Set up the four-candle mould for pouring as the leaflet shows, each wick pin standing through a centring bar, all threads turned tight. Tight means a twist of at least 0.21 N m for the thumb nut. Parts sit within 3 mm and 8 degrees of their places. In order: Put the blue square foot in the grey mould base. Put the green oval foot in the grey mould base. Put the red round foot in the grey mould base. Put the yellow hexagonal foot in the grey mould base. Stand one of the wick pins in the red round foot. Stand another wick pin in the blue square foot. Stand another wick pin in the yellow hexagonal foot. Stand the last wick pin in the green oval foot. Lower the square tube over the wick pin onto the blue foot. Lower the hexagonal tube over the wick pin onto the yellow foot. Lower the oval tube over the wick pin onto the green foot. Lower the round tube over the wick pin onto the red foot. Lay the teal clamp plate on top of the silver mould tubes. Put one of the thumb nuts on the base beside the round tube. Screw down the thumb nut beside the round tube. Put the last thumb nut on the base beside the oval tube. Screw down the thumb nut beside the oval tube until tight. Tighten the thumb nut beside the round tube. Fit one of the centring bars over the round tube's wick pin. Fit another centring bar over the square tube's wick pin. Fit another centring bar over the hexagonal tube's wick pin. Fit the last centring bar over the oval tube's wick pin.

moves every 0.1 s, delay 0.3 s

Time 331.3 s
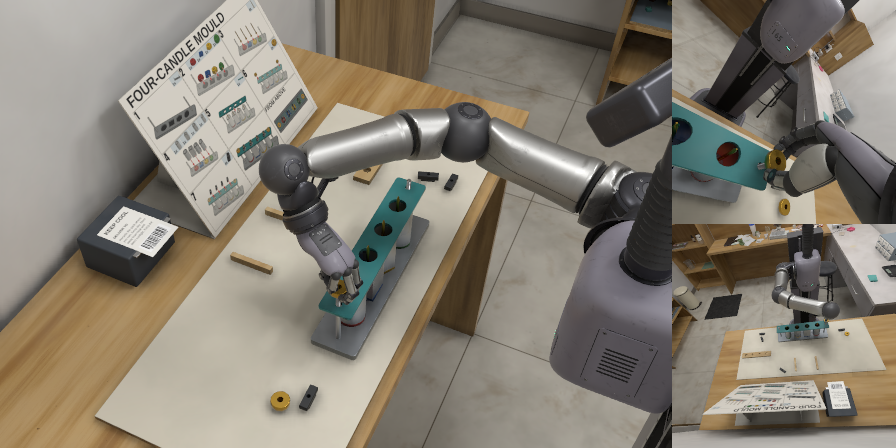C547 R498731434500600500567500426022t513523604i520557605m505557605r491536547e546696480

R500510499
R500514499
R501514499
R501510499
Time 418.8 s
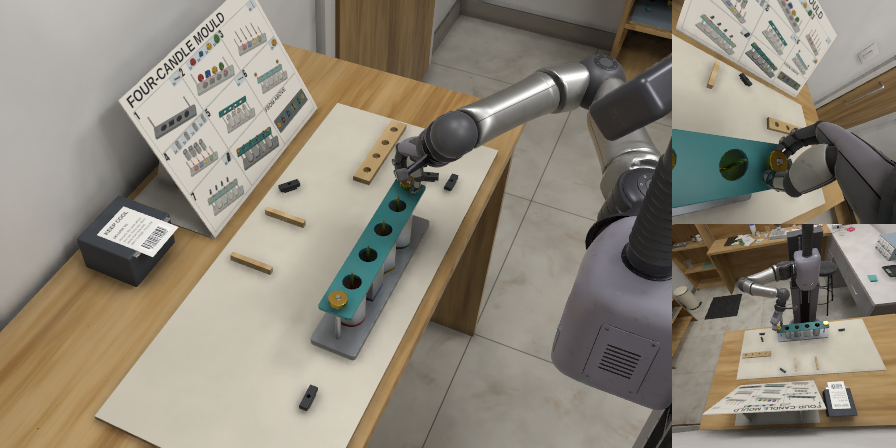C547 R529738497500600500456500590024t513521604i520557605m505557606r491536547e605698513

R500499500500431501500t500498500
R500499500499432501500
R500499500499433501500m500501500r500499503
R499499500499432501500r500499504
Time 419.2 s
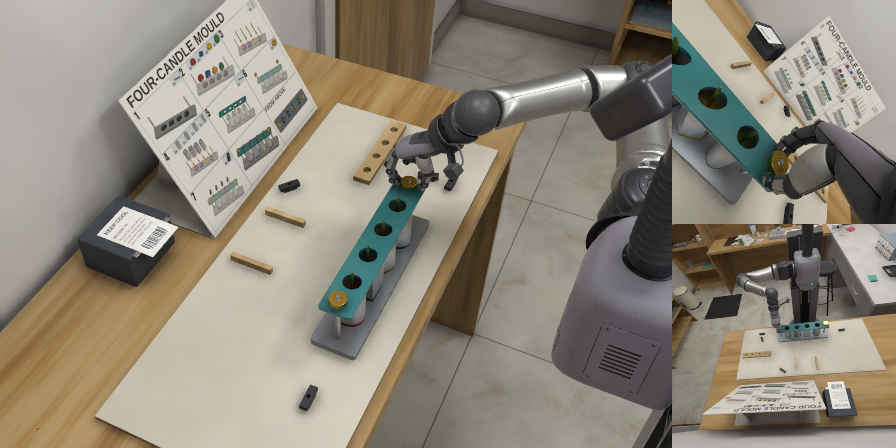C547 R529738497502600500406502534031t513518604i520561605m506561606r491536547e621700512

R499499500499431501500r500499504e473500507
R499499500499430501500i500501500r500499504
R499499499499429501500r500499504
R499499499499429501500e445501504
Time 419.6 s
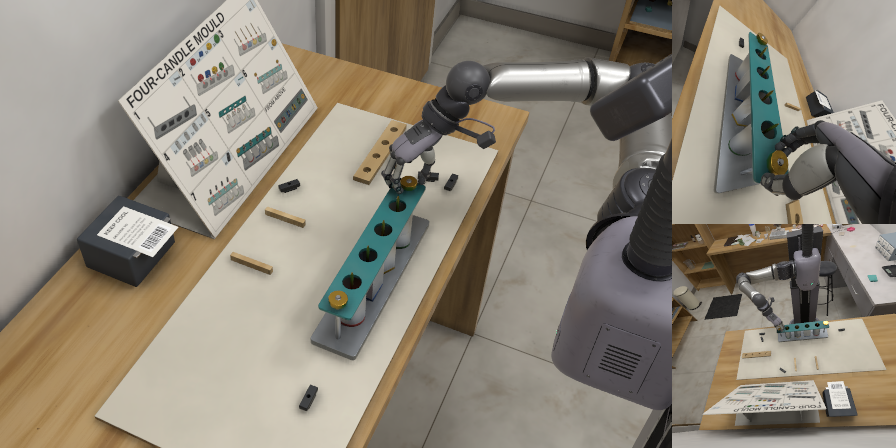C547 R530738497501600501410501456032t513517604i520561605m506562606r491535550e624700511

R500499499499429501500
R500499499499438500500r500500501
R500499499500459500500
hold
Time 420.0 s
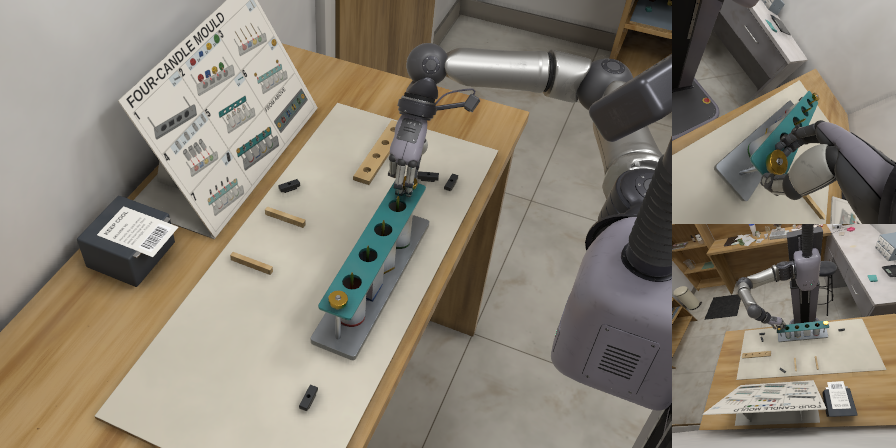C547 R529738497500600500482500402032t513517604i520562605m506562606r491534554e603700513

R501499499501494500500
hold
hold
R500500498501501500500t500505500i500495500m500494499
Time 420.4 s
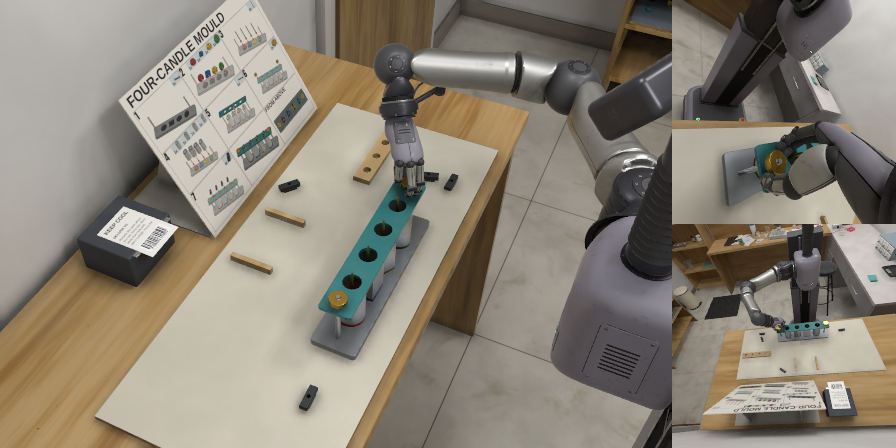C547 R529738497500600499518499402033t513517604i520562605m506562606r491534555e595700513

R500500498501506500500
R500499498501526500500i500495500m500494500
R500499499500548500500t500499500i500495500m499500500
R501499499500564500500t501506499i500498500m499498499
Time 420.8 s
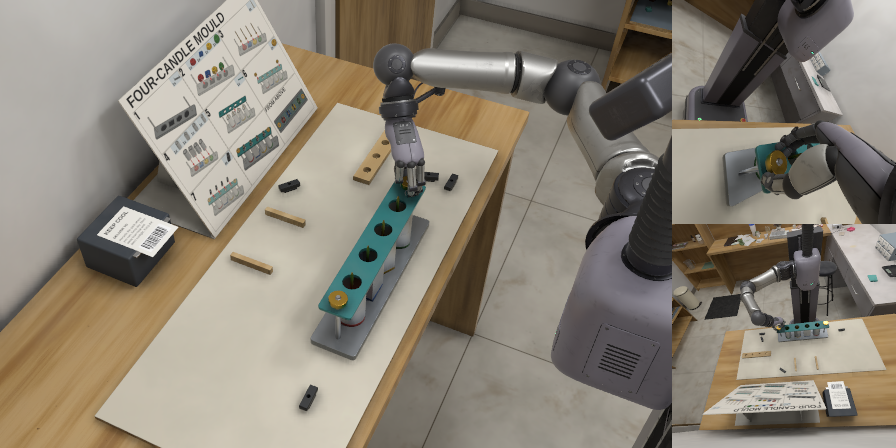C547 R529738497500600500518500402028t513519604i520560605m506559605r491534555e595700513

R501499499500570501500t502518495i499492498m499492497r500500498
R500499499500572501500t504529489i498487495m500486494
R499499499499572501500t504531487i498485494m500484493r500500498
R499499498499570501500i497484494m500484493r500500498
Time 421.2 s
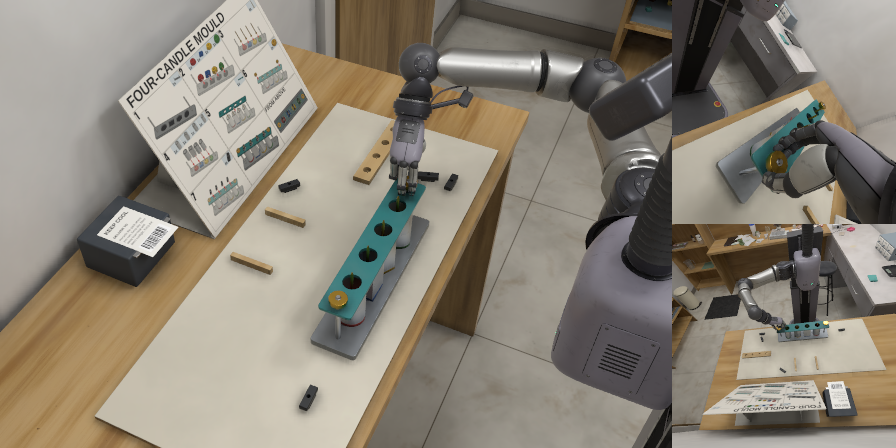C547 R530738497501600501455501411024t512521604i520557606m505558605r491534555e610699513

R499499498500568501500i497484495r500500498
R499499498500567501500t505530488r500500498
R499499499500567501500t505529488i497485495r500500498
R499499499500568501500t505528489i497486495m499485494r500500498e481499505
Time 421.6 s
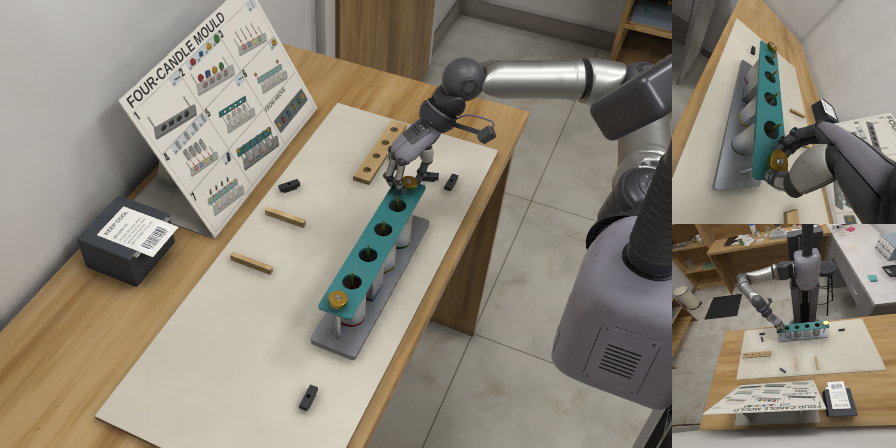C547 R530738497501600500407501464021t511523604i521556605m506557605r491534552e622700511

R499499499501570501500t505526490i497487496m499486495r500501498
R499499499501572501500t505525491i498487496r500501498
R499499500501569501500m499487495r500501498e441494505
R499499500502549500500t505524492
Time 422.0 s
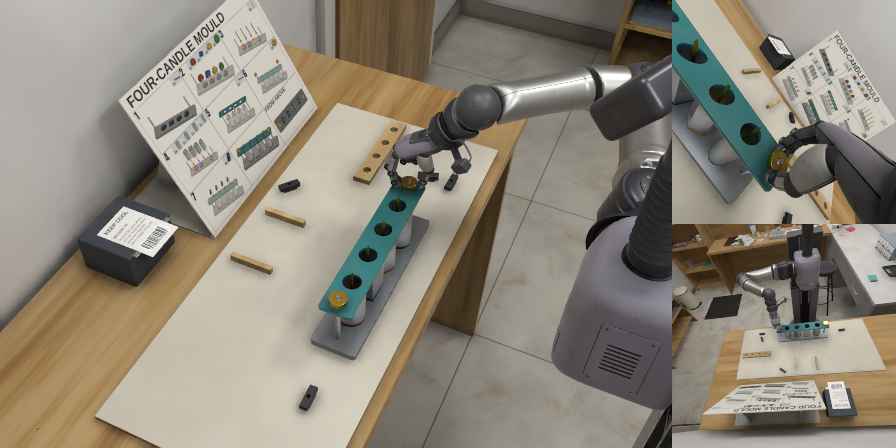C547 R529738497501600499409501541022t511522604i520556605m506557605r491534550e623700511

R500499499502526500500t506523492i498488496r500501499
Rr500501499
Rt507523492m499488495
hold
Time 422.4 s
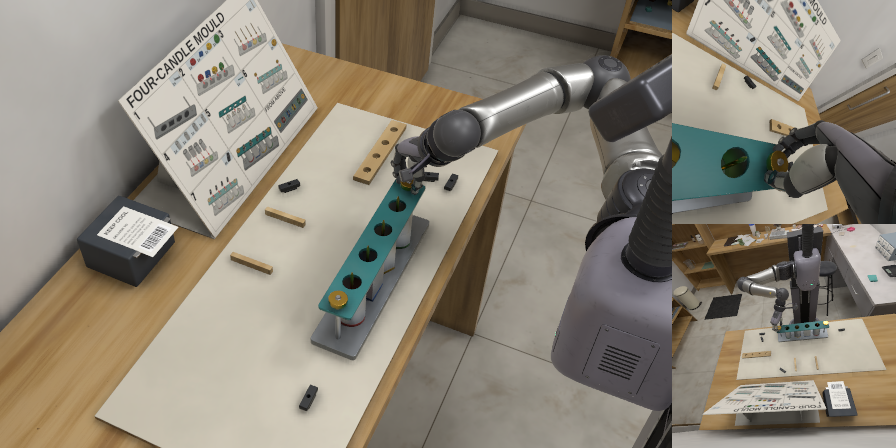C547 R529738497500600500460500592022t510522604i521555605m506557605r491536547e605698513

Rt505518495i498491498m499491497
Rt501506499i499497499m500497499
R500499499500495500500t500499500i500501500m501501500
R500499499499476499500t500498500i500502500m501502500
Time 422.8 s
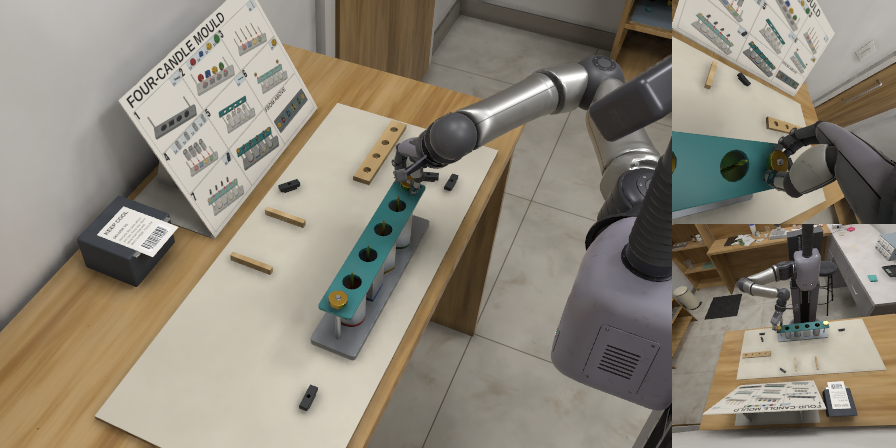C547 R529738497500600500461499592022t512522604i521556605m505557605r491536547e604698513

R500500499499453499500t500497500i500503500m500503500
R501500499500437500500t500496500i500504500m500504500
R501500499500431501500t500496500m500504500r500499504
R501500499500431501500t501498500i499503500r500498505
R499500499500432501500i499502500m500503500r500498506
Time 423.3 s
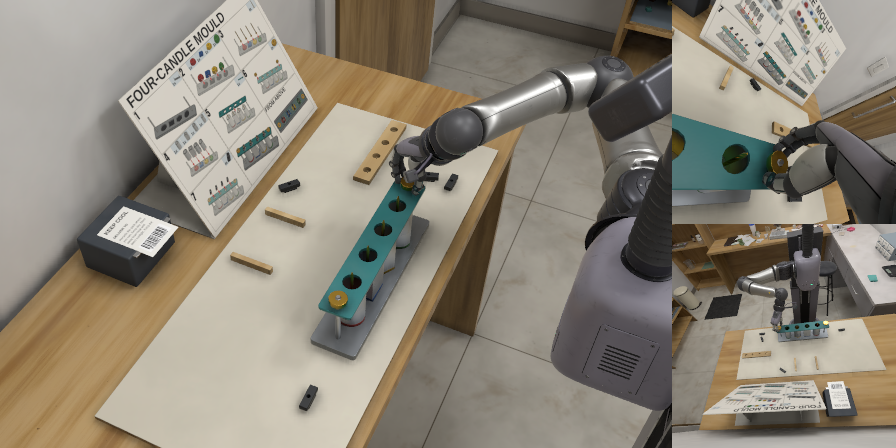C547 R529738497501600499441501581027t511519604i521558605m506560605r491536547e610698513

R499500500500433501500r500499504
R499500500499433501500i499501500r500500503
R499500500499432501500r500500502
R499501500499431501500e465499507
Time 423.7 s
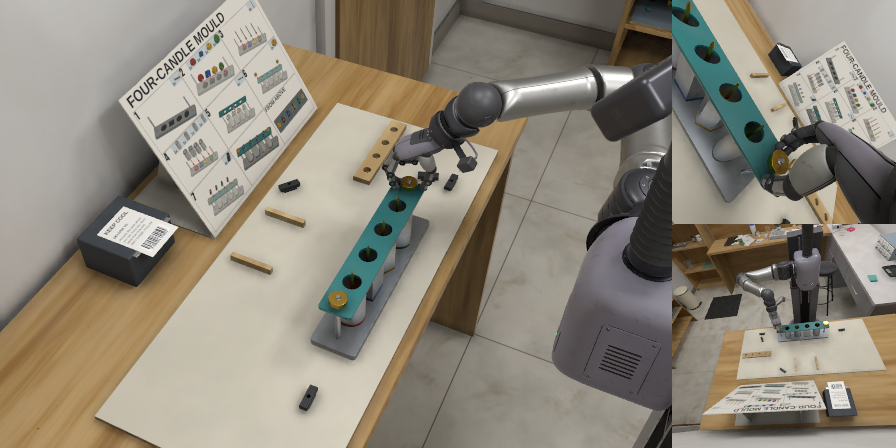C547 R530738497501600500400501503034t512516604i520562605m506564605r491534552e625701511

R499501499500430501500m499500500
R500501499500429501500
R500501499500429500500i501499500m500499500e443499502
R500501499500430499500m500498500
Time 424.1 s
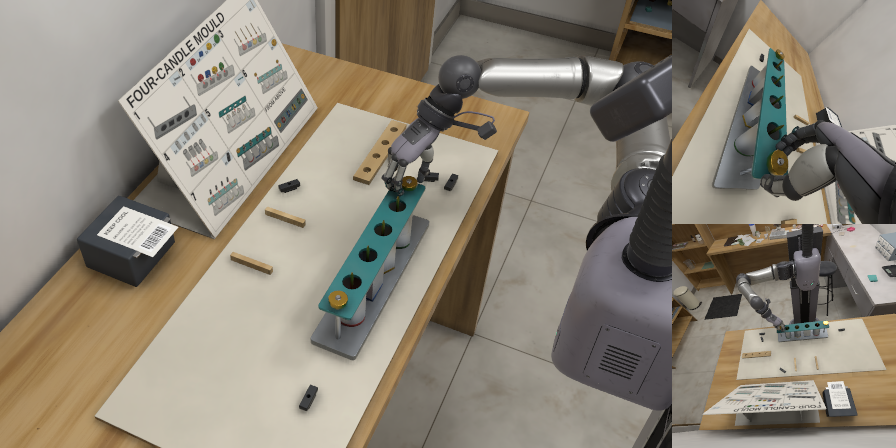C547 R530738497500600500428500431035t512516604i519563605m505564605r491534555e616700513

R500501498500448499500
R500501498500470499500m500499500
R501500499
Rt500501500
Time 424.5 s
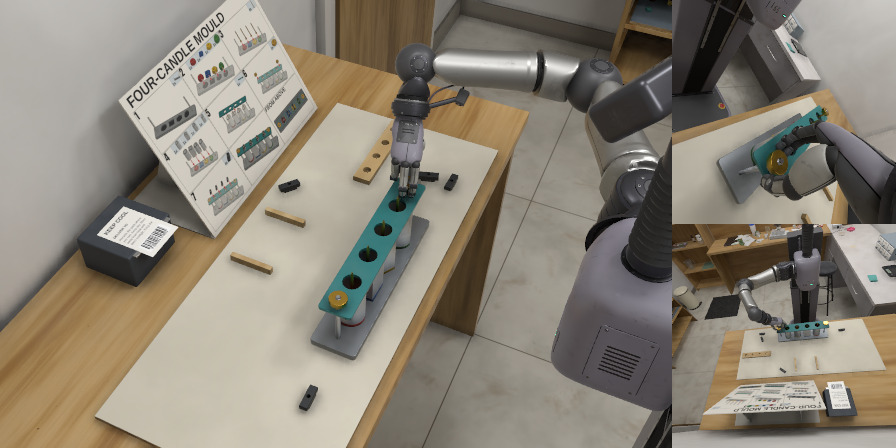C547 R529738497499600500502500400034t512516604i520562605m505563605r491534555e597699513

hold
Rt501502500i500498500m500498500
R500500499501501500500t501511500i500490500m500490500
R500501500501502500500t501512500i500488500m500489500
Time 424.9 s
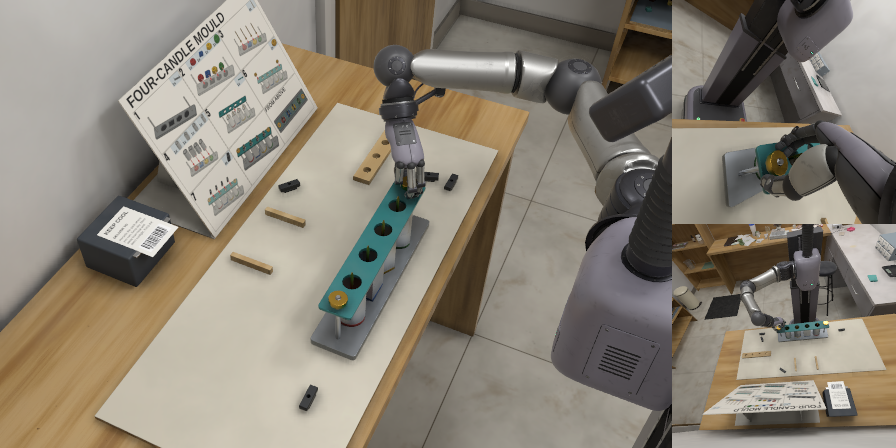C547 R529738497500600499518499402034t512516604i520562605m505563605r491534555e595699513

R500501500501503500500t500506500i500495500m500496500
R500501500500503500500t501513496i499497498m500497497r500500499
R500502500500503500500t503525490i498492496m500491495r500500497
R500501500500503500500t504530487i498488495m500488494
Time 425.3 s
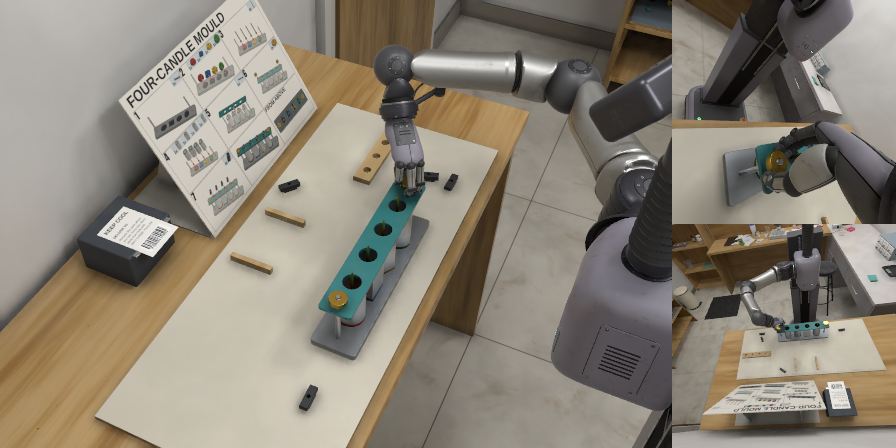C547 R529738497500600500518500402024t512520605i520556606m505557606r491534555e595699513

R500501499500509500500t504528488
R500500498500516500500t504529488i498484495m499484494r500500498
R501500498500522500500r500500498
R500500498500524499500r500500498
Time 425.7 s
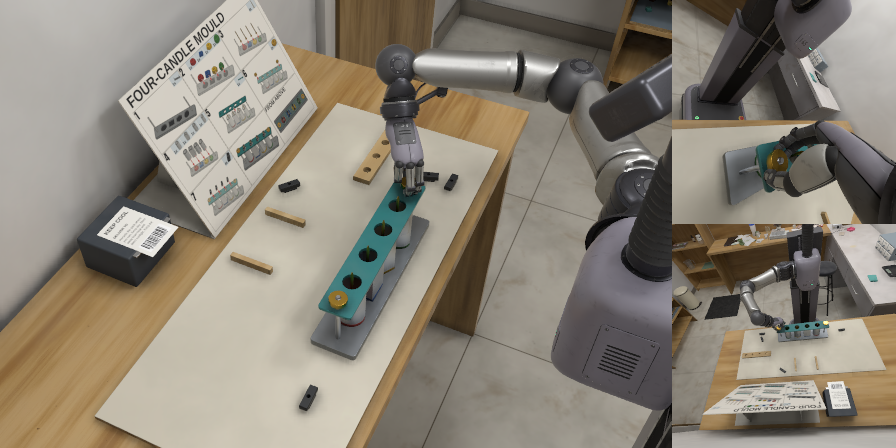C547 R529738498499600500514500401022t512523604i520557605m505557605r491534553e596699513

R500500498500524499500
R499500499500524500500t508530488r500501498
R499500499500524500500
R499500499500524500500
